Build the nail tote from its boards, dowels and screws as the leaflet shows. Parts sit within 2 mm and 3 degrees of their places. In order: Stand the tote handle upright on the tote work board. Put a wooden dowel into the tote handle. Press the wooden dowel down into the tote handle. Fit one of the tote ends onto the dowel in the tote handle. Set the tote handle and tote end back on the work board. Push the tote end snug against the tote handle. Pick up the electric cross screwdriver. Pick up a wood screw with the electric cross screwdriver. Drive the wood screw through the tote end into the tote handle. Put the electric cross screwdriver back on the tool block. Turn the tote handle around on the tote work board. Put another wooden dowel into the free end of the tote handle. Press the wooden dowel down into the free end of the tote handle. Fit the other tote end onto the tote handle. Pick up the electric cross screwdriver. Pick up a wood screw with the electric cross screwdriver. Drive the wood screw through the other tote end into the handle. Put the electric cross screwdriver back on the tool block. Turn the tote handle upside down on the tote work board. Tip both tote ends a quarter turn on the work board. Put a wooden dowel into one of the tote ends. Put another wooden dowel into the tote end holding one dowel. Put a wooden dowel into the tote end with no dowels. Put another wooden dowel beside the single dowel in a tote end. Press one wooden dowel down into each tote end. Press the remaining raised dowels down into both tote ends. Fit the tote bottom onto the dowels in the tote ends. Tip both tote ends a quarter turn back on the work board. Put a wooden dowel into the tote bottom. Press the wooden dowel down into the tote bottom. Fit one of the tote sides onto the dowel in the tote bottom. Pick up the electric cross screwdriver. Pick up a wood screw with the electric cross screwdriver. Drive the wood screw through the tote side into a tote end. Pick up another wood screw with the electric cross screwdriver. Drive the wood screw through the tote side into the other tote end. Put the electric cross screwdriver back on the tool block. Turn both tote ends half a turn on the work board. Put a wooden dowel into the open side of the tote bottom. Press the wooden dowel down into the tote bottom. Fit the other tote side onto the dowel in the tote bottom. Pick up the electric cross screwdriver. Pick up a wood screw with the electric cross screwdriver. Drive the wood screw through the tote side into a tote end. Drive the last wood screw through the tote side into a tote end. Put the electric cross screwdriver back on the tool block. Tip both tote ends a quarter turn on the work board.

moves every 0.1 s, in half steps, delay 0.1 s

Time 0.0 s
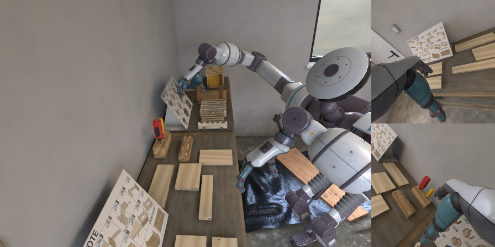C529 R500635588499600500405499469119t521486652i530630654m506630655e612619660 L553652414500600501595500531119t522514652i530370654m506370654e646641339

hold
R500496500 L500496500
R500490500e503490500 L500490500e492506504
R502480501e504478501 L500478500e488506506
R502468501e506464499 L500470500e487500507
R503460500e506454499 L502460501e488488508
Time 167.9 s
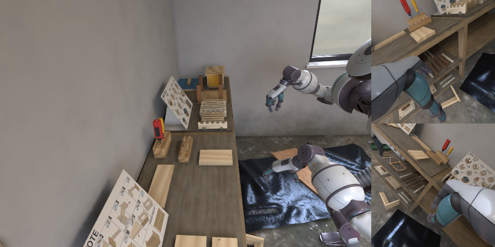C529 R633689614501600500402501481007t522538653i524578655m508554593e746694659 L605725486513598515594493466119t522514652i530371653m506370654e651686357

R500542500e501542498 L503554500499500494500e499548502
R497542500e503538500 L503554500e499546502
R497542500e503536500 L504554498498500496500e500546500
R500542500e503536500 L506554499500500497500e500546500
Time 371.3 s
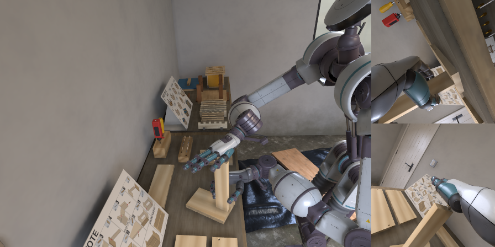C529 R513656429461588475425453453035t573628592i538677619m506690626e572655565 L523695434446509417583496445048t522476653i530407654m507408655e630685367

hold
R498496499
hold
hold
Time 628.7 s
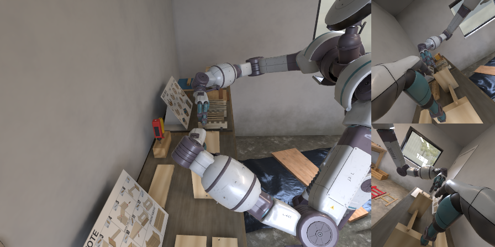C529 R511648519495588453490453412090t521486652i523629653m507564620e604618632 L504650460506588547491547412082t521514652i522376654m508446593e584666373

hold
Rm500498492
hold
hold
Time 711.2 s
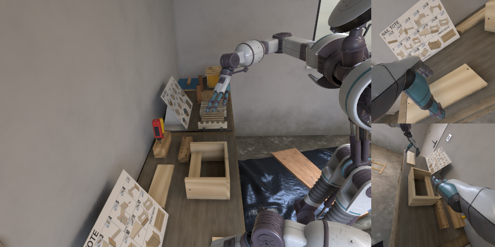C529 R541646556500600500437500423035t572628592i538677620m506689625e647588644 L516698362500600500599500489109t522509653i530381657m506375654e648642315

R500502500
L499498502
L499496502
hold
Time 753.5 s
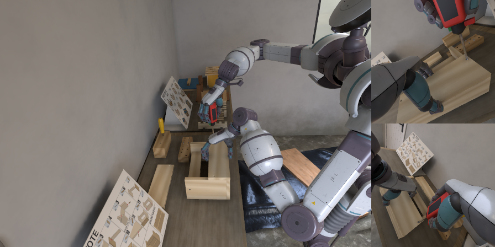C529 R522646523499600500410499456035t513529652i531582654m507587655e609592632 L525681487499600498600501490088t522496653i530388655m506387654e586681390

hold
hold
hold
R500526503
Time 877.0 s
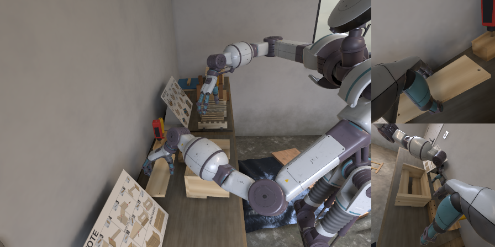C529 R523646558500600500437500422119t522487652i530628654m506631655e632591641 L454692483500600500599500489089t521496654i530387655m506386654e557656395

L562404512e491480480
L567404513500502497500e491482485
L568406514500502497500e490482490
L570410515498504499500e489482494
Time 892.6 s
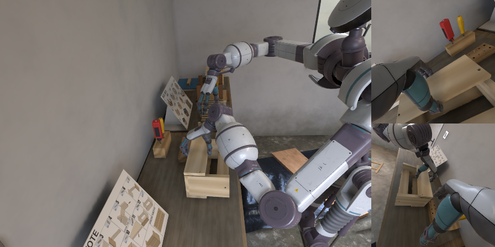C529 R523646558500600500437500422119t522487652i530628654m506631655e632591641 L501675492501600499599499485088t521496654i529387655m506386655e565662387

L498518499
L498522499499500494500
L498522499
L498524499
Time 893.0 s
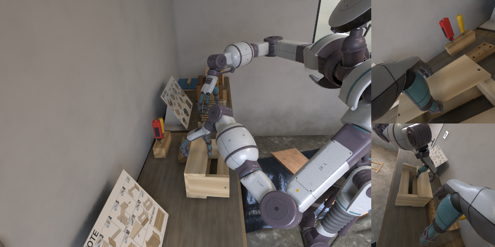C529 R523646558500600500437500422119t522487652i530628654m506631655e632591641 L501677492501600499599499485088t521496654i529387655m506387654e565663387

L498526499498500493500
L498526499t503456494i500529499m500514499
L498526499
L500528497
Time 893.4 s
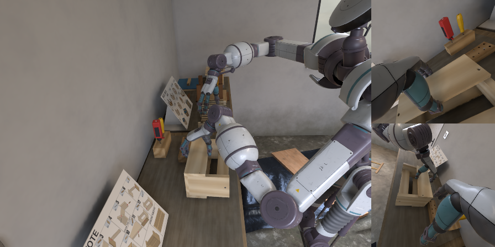C529 R523646558500600500437500422119t522487652i530628654m506631655e632591641 L501677492502600499599498485088t521496653i529387655m506387654e565663388

hold
hold
hold
hold
hold
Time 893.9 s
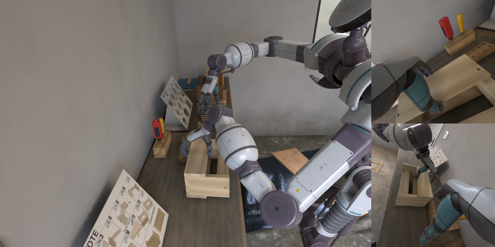C529 R523646558500600500437500422119t522487652i530628654m506631655e632591641 L501677492502600499599498485088t521495653i529387655m506386654e565663388

hold
hold
hold
hold
hold
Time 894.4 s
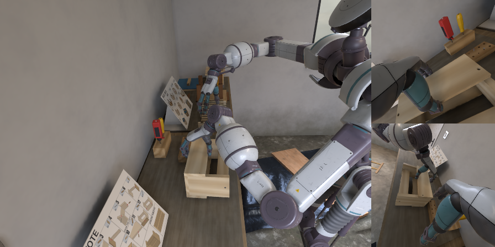C529 R523646558500600500437500422119t522487652i530628654m506631655e632591641 L501677492502600499599498485088t521495653i529387655m506386654e565663388

hold
hold
hold
hold
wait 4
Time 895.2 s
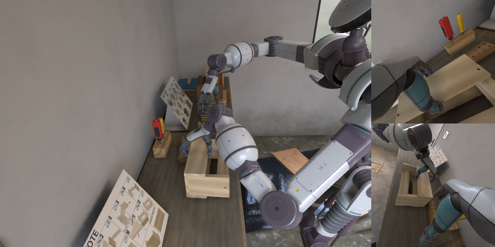C529 R523645558500600500437500422119t522487652i530628654m506631655e632591641 L501677492502600499599498485088t521495653i529387655m506386654e565663388

hold
hold
hold
hold
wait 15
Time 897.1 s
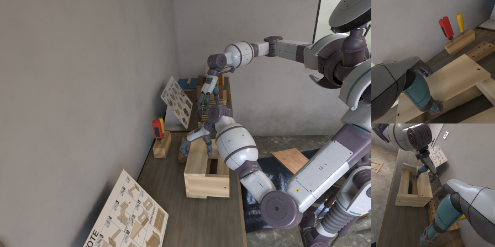C529 R523645558500600500437500422119t522487652i530628654m506631655e632591641 L501677492502600499599498485088t521495653i529387655m506386654e565663388

hold
hold
hold
hold
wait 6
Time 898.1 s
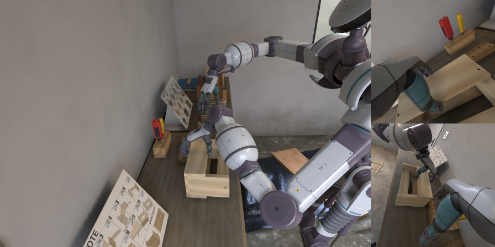C529 R523645558500600500437500422119t522487652i530628654m506631655e632591641 L501677492502600499599498485088t521495653i529387655m506386654e565663388

hold
hold
hold
hold
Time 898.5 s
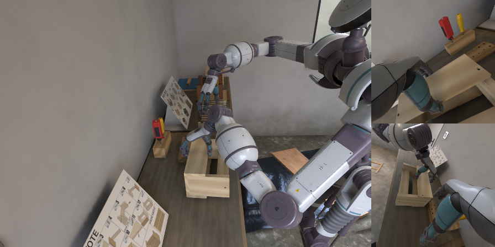C529 R523645558500600500437500422119t522487652i530628654m506631655e632591641 L501677492502600499599498485088t521495653i529387655m506386654e565663388

hold
hold
hold
hold
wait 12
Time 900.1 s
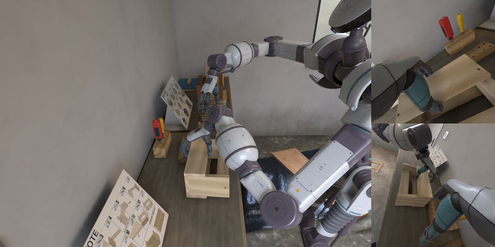C529 R523645558500600500437500422119t522487652i530628654m506631655e632591641 L501677492502600499599498485088t521495653i529387655m506386654e565663388

hold
hold
hold
hold
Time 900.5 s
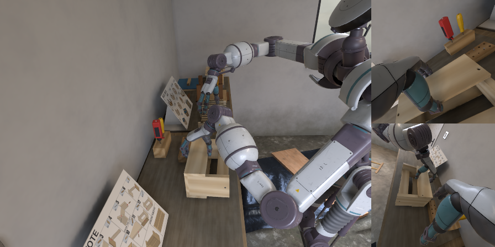C529 R523645558500600500437500422119t522487652i530628654m506631655e632591641 L501677492502600499599498485088t521495653i529387655m506386654e565663388

hold
hold
hold
hold
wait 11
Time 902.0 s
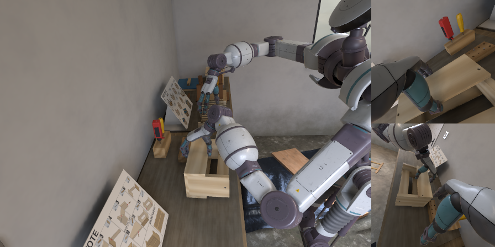C529 R523645558500600500437500422119t522487652i530628654m506631655e632591641 L501677492502600499599498485088t521495653i529387655m506386654e565663387

hold
hold
hold
hold
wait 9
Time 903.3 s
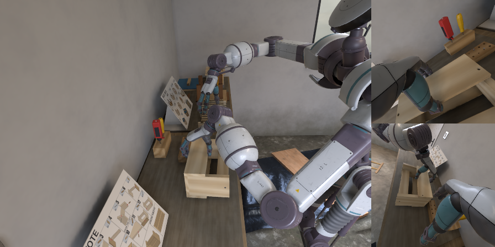C529 R523645558500600500437500422119t522487652i530628654m506631655e632591641 L501677492502600499599498485088t521495653i529387655m506386654e565663387

hold
hold
hold
hold
hold
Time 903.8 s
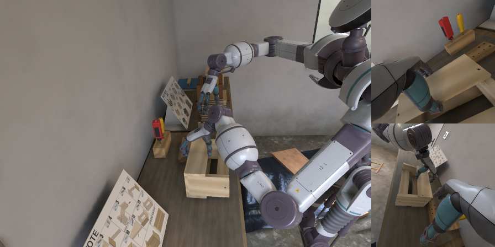C529 R523645558500600500437500422119t522487652i530628654m506631655e632591641 L501677492502600499599498485088t521495653i529387655m506386654e565663387

hold
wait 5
L498520499
L498514499
L498512499
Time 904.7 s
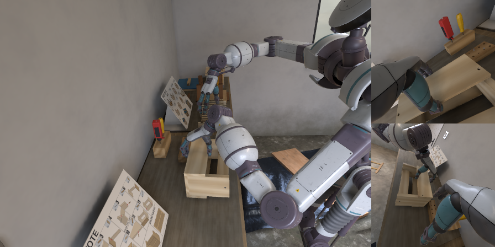C529 R523645558500600500437500422119t522487652i530628654m506631655e632591641 L501677492502600499599498485088t521495653i529387655m506386654e565663388

L498510499500500497500
hold
L501510498
hold
L500508500
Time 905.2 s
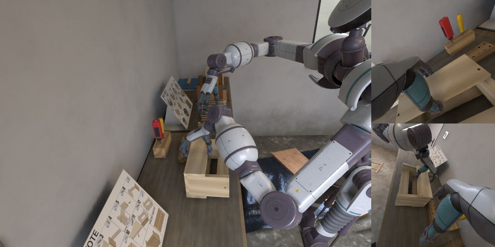C529 R523645558500600500437500422119t522487652i530628654m506631655e632591641 L501677492502600499599498485088t522495653i529387655m506386654e565663387

hold
L500510500
hold
hold
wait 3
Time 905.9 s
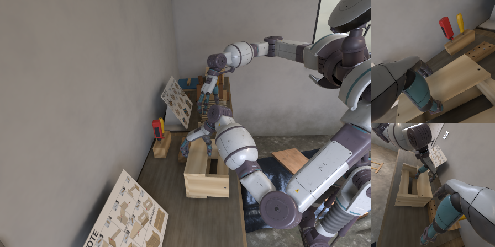C529 R523645558500600500437500422119t522487652i530628654m506631655e632591641 L501677492502600499599498485088t522495653i529387655m506386654e565663387

hold
hold
hold
hold
hold
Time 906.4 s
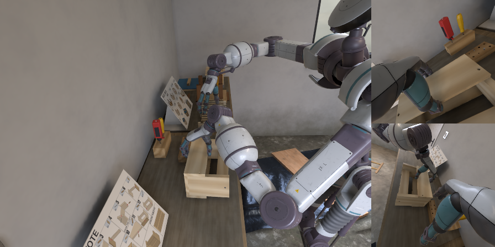C529 R523645558500600500437500422119t522487652i530628654m506631655e632591641 L501677492502600499599498485088t522495653i529387655m506386654e565663387

hold
hold
hold
hold
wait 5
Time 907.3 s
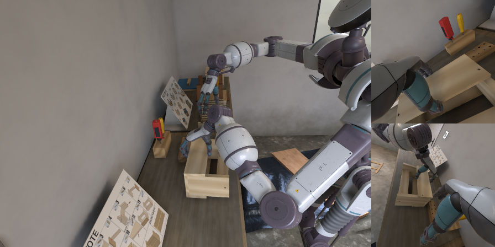C529 R523645558500600500437500422119t522487652i530628654m506631655e632591641 L501677492502600499599498485088t522495653i529387655m506386654e565663387

hold
hold
hold
hold
hold
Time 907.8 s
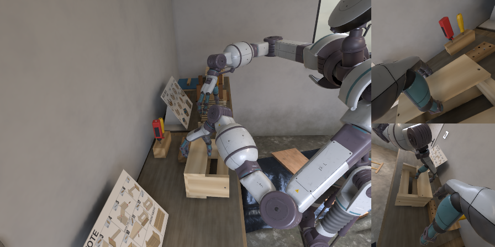C529 R523645558500600500437500422119t522487652i530628654m506631655e632591641 L501677492502600499599498485088t522495653i529387655m506386654e565663387

hold
hold
R483500499501506498500t499507501i500498501m500498500
R463500496503512500500t499510501i500494501m500494500
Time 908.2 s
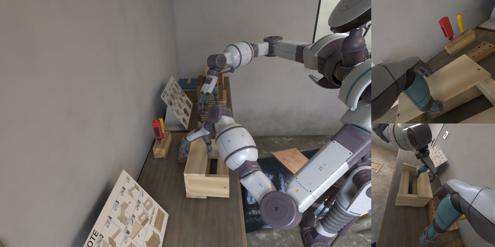C529 R523645558500600500437500422119t522487652i530628654m506631655e632591641 L501677492502600499599498485088t522495653i529387655m506386654e565663387

R431498493506522499500t499512501i500491501m500491500
R406498489507532501500t500511500i500490500m500489500
R389496488507538501500t500505500i500490499m500489500e411498467
R382496487507540501500t500505500i500492499m500489500e408496462
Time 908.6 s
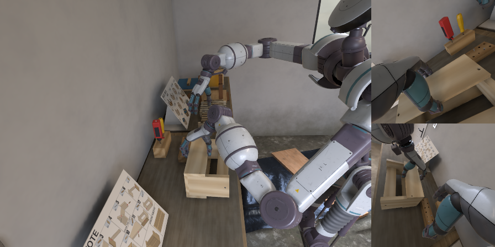C529 R509645557501600503424503435097t521501653i530617655m506620655e622592638 L501677492502600499599498485088t522495653i529387655m506386654e565663387

R381496489504540501500t500508500i500498500m500498500e409496457
R381494489503542503500t501519500i500492501m500495500e411498454
R381496489502542504500t500501500i500499500m500498500e415498449
R381496489501542506500t500495500e416500445
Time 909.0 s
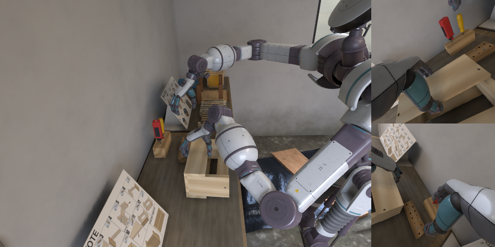C529 R486644555504600505409505458077t522514653i529609655m506612655e603591629 L501677492502600499599498485088t522495653i529387655m506386654e565663388

R384494488501542506500e420498443
R388500489499540504500e421502442 L501510498
R389504491498538506500e425504440
R394510492498536506500e431506436
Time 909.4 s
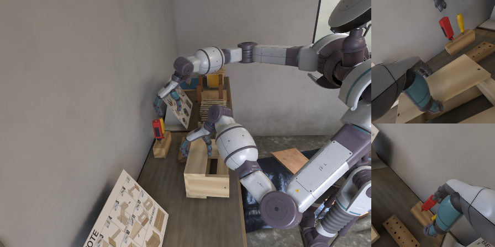C529 R463643553503600502401504485085t521505653i530611654m506611655e587591618 L501677492502600499599498485088t522495653i529387655m506386654e565663387

R408520493498532506500e441510442
R431530493499526504500e456514452
R458536497499516504500e474516472
R480526499
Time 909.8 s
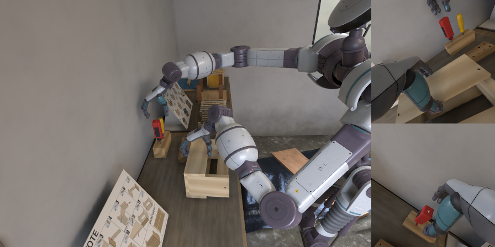C529 R447648551502600500400502505085t521505653i530611654m506611655e574593606 L501677492502600499599498485088t522495653i529387655m506386654e565663387

R493516502500502503500
hold
hold
hold
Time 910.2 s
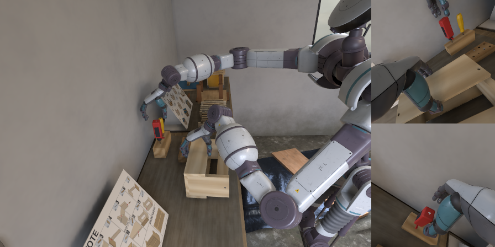C529 R445650551500600499400501507085t521505653i530611654m506611655e573594604 L501677492502600499599498485088t522495653i529387655m506386654e565663387

R498508499t500502500i500498500m500498500
R498516499t500504500i500497500m500499500
R498530496t500513500i500491500m500496499
R497542497500502500500t500502500i500498500m500499500
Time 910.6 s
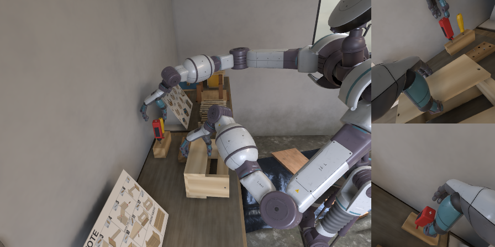C529 R445652551500600500400500507081t521508653i529608654m506610655e573595604 L501677492502600499599498485088t522495653i529387655m506386654e565663387

R497556497t500498500i500501500m500499500
R498564499
R498566499e499524494
R500568500
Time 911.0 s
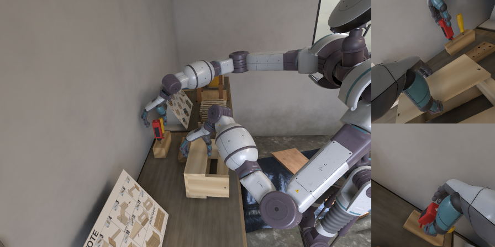C529 R445663550501600500400501508079t521508653i530608654m506609654e572600603 L501677492502600499599498485088t522495653i529387655m506386654e565663387

R500560500
R500558500 Lt501456495
R500546500
R498534499
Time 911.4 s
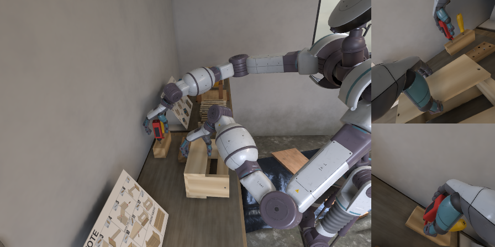C529 R445675551500600500400500508080t521508653i530608654m506609654e572605602 L501677492502600499599498485088t522495653i529387655m506386654e565663387

R500522500
R498512499
hold
R498504499
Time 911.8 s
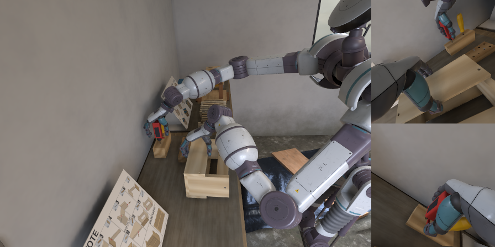C529 R445679550500600500400500508080t521508653i530608654m506609654e573608601 L501677492502600499599498485088t521495653i529387655m506386654e565663387

hold
R500502500t500503500i500496500m500496500
Rt500505500i500494500m500495500
Rm500495500
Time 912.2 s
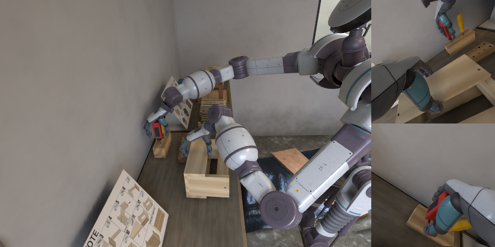C529 R445679550500600500400500508077t521509653i530606654m506607654e572608601 L501677492502600499599498485088t521495653i529387655m506386654e565663387

Rt500504500i500495500m500495500
Rt500504500i500495500m500495500
Rt500504500i500495500m500495500
Rt500504500i500495500m500495500
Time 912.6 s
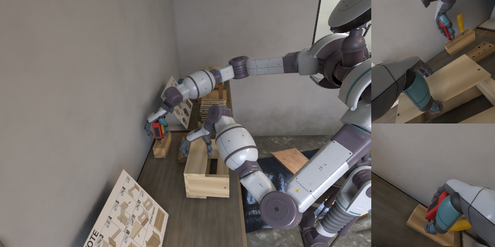C529 R445679550500600500400500508065t521514653i529599654m506600654e573608601 L501677492502600499599498485088t521495653i529387655m506386654e566663387

Rt500504500i500495500m500495500
Rt500504500i500495500m500495500
Rt500504500i500495500m500495500
Rt500504500i500495500m500495500
